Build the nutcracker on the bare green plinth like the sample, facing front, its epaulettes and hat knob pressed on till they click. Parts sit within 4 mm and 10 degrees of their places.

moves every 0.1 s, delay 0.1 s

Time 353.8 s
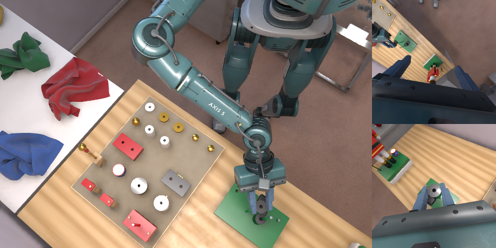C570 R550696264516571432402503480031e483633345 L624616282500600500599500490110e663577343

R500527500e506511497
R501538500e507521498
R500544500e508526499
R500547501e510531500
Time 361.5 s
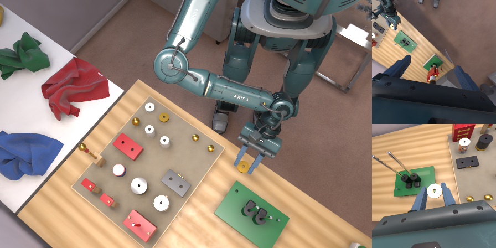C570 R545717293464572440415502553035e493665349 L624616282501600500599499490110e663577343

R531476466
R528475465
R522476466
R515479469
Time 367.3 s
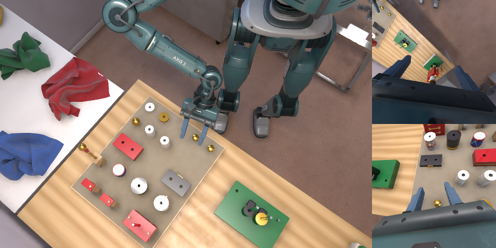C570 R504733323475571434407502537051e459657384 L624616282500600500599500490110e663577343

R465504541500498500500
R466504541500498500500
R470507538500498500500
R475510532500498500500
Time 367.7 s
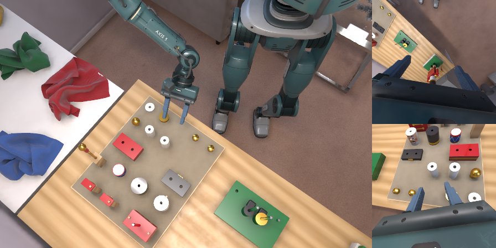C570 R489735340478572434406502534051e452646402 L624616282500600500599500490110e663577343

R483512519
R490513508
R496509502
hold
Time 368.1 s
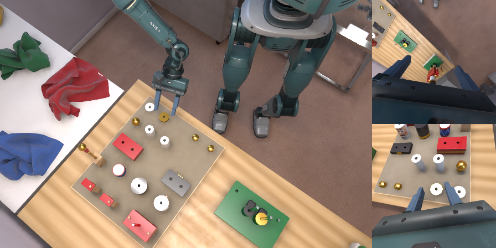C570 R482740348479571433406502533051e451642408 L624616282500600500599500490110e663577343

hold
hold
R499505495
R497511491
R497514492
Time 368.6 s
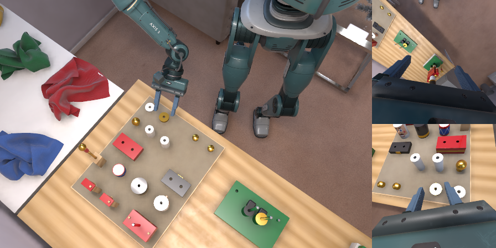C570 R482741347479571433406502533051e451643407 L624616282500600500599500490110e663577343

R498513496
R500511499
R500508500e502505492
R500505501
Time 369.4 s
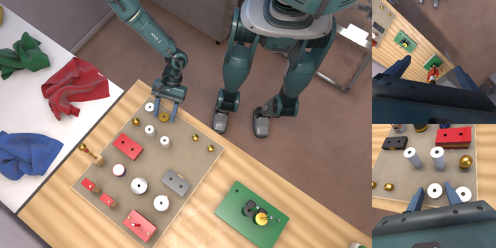C570 R481748345479571433406502533051e452648402 L624616282500600500599500490110e663577343

hold
hold
hold
hold
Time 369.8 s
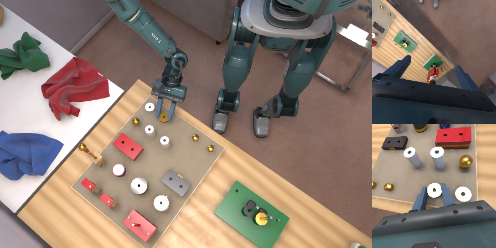C570 R481748345479571433406502533033e452648402 L624616282500600500599500490110e663577343

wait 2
R500490499
R502481498500499500500
R509477492500498500500
R517478484500497500500
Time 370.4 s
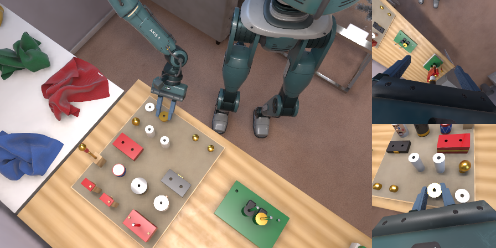C570 R482742344479572433405502532033e451645404 L624616282500600500599500490110e663577343

R527479474500496500500
R535481467499494500500
R538482464499493500500
R539483463500492500500
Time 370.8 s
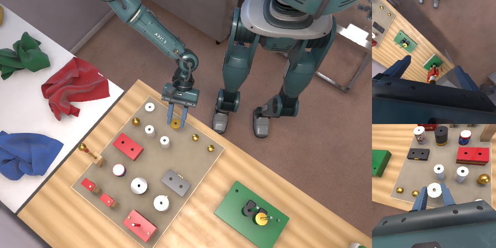C570 R495734332484571431403502525033e452646400 L624616282500600500599500490110e663577343

R539483464500491500500
R538483464500490500500
R538482463500490500500e511503466
R538480463500490500500e513500464
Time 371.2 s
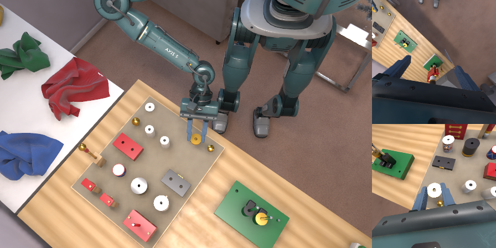C570 R511726317494571430401502511033e455650388 L624616282501600500599500490110e663577343

R537479464500491500500e514499466
R535478464500491500500e516497467
R535477464499491500500e516494468
R534476464499491499500
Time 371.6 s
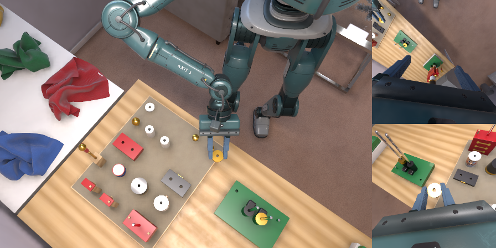C570 R527717301503571430400502497033e461650373 L624616282500600500599500490110e663577343

R533475464500491499500
R532474463500492500500
R529475463500494500500
R525477464500495500500
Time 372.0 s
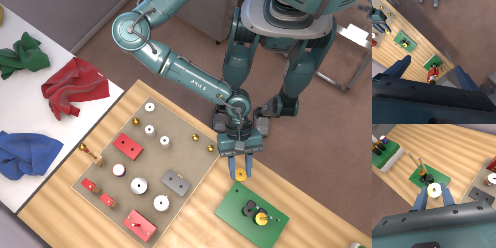C570 R542706285513571431401503485033e469646359 L624616282501600500599500490110e663576343

R517483471500496500500
R510490480
R504496490
hold
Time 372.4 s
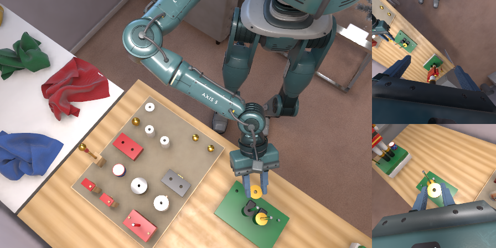C570 R548700274516571431402503480033e477641351 L624616282500600500599500490110e663576343

R500500500
hold
R500501499
R502500490
R504500481
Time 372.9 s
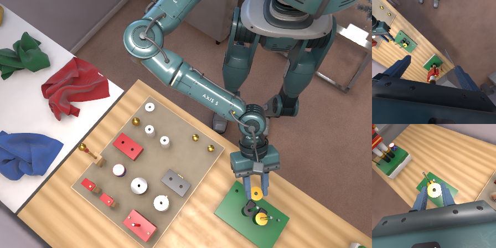C570 R548700273516571431402503480033e477641350 L624616282500600500599500490110e663577343

R504502478
R503505483
R501506491
R500506497
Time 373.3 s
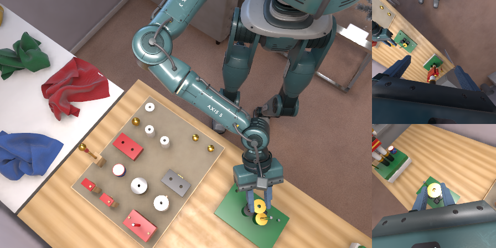C570 R550701265516571431402503480033e482642347 L624616282500600500599500490110e663577343

R500506500
R500506500
R500504500
hold
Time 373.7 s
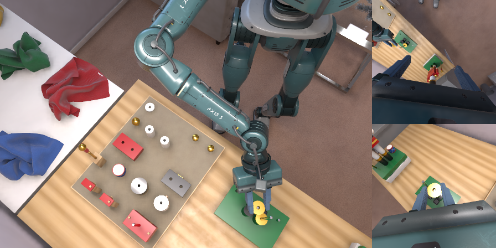C570 R550704265516571431402503481033e483643346 L624616282500600500599500490110e663577343

hold
R500512500
R500526500
R500538501
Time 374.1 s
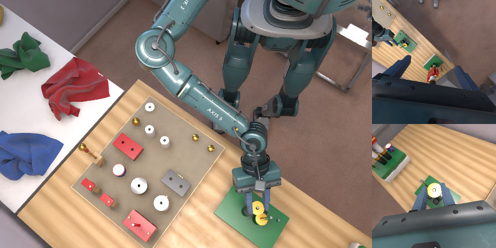C570 R550707265516571432402503480033e483644346 L624616282500600500599500490110e663576343

R500542500
R500543501
R500540501
R500530500
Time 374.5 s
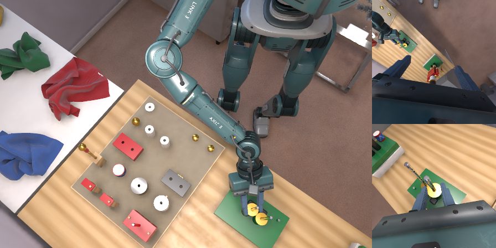C570 R550725265516571431402503481033e487654347 L624616282500600500599500490110e663577343

R500519500
R500509500
R500504500500500500510
hold
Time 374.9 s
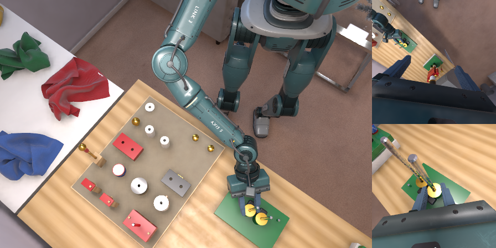C570 R550732265516571431402503481033e490659347 L624616282500600500599500490110e663576343

hold
hold
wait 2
R499493507
R497486514
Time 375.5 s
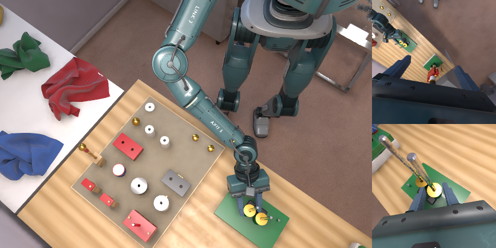C570 R550733265516571431402503481043e490660347 L624616282500600500599500490110e663577343

R493484519500501500500
R489487522500503500500
R480494527500506500500
R471501532500509500503
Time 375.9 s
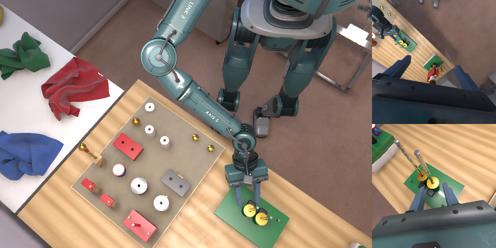C570 R547727273514571431402503483043e483657351 L624616282500600500599500490110e663577343

R465505534500512500500
R462506534500514500500
R461507534500515500500
R459506534500516500500
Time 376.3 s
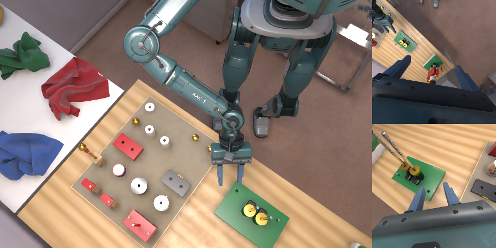C570 R533728287502571430400503500046e472659362 L624616282500600500599500490110e663577343

R458504534500516500500
R458502533500517500500
R458501533501517500500e483492524
R458499533501516500500
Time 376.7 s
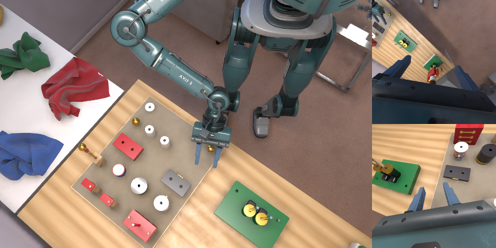C570 R515730302485571431403503524046e464658375 L624616282500600500599500490110e663577343

R458497532500515501500
R458496531500513501500
R460497528500511500500
R464498524500509500500
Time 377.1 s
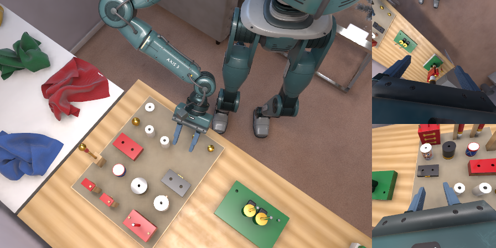C570 R496729316470571437410502545046e457653387 L624616282500600500599500490110e663577343

R475503516501505500500
R485507507501503500500
R493506502
hold
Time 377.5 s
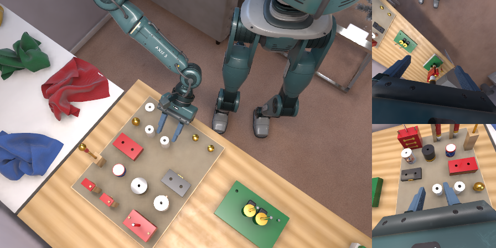C570 R485729323465572440415502553046e453649394 L624616282500600500599500490110e663577343

hold
R498509495
R495517491
R496521493
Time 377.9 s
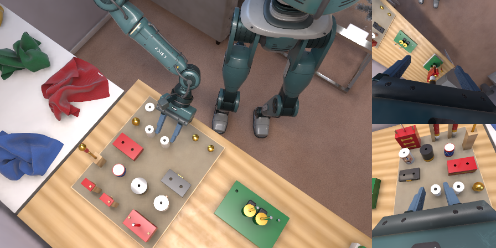C570 R484731322464572440415502553046e454650394 L624616282500600500599500490110e663577343

R499521498
R500517500
R500511500
R500505500
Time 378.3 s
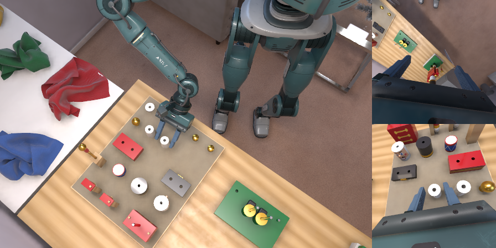C570 R483740320464572440415502553046e456654391 L624616282500600500599500490110e663577343

hold
hold
R500500500500500500473
hold
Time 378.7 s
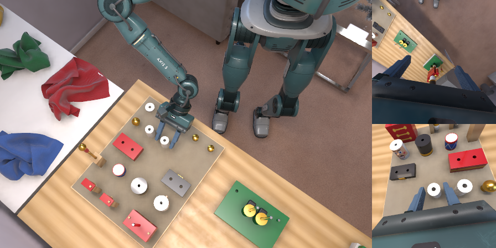C570 R483741321464572440415502553046e456655391 L624616282500600500599500490110e663577343

hold
hold
hold
hold
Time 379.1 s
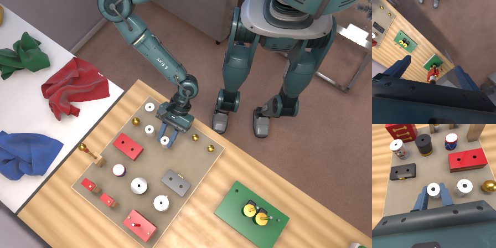C570 R483741320464572440415502553028e456655391 L624616282500600500599500490110e663577343

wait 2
R500491500
R501482499
R506478497
R512479494
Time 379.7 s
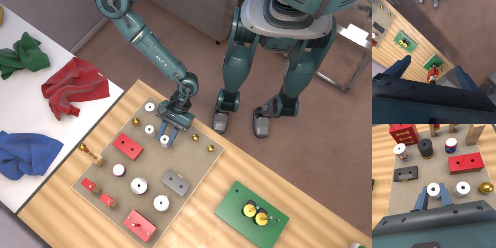C570 R483736320464572440415502553028e455653392 L624616282500600500599500490110e663577343

R523480488e505501484
R535482483e510507474
R543484480
R545486479
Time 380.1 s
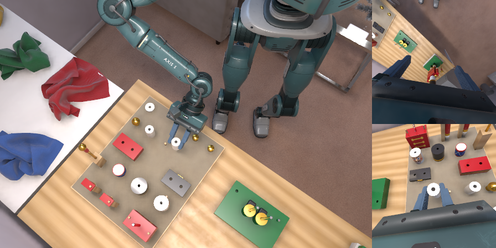C570 R495728315464572440415502553028e457653386 L624616282500600500599500490110e663577343

R546486478
R546486477
R546485477
R546485477
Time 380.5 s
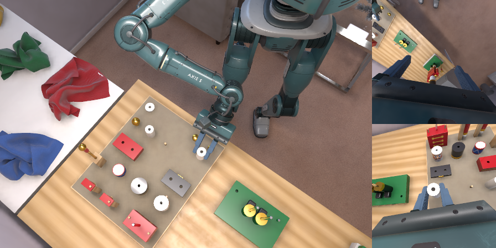C570 R515722305464572441415502553028e467660371 L624616282501600500599499490110e663577343

R545483477
R544483477e536502467
R543481476e537498468
R543480476
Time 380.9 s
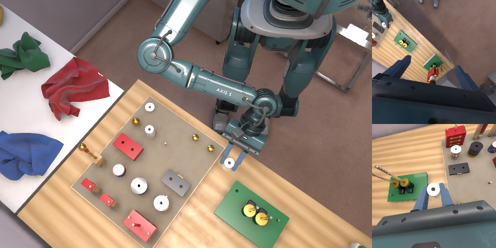C570 R534715295464572441415502553028e482663356 L624616282501600500599499490110e663577343

R542478475
R541477474
R539476473
R535474473
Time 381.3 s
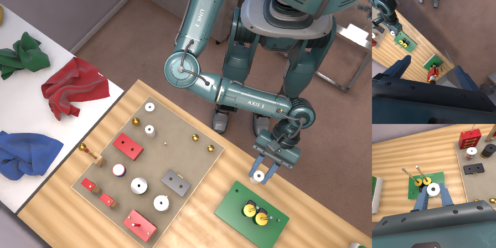C570 R553705284465573441415502553028e499661344 L624616282501600500599499490110e663577343

R529475472
R521478473
R511484478
R502490483
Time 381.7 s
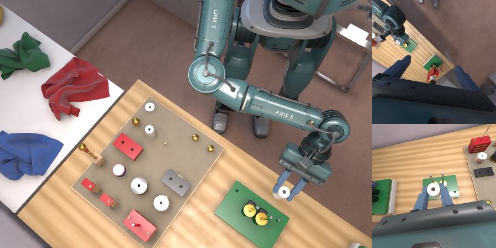C570 R564695273465573441415501553028e513656337 L624616282500600500599500490110e663577343

R499496491
R499499497
R500500500499500500500
hold
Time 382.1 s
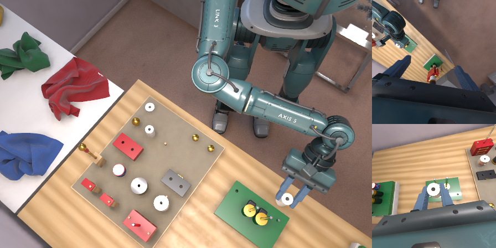C570 R564694269465573441415502553028e515654336 L624616282500600500599500490110e663577343

hold
R495500492
R490500484
R487501479
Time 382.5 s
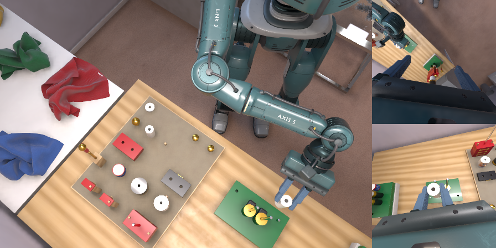C570 R562694267465572440415502553028e515654336 L624616282500600500599500490110e663577343

R487502479
R489503484
R493504490
R497505496
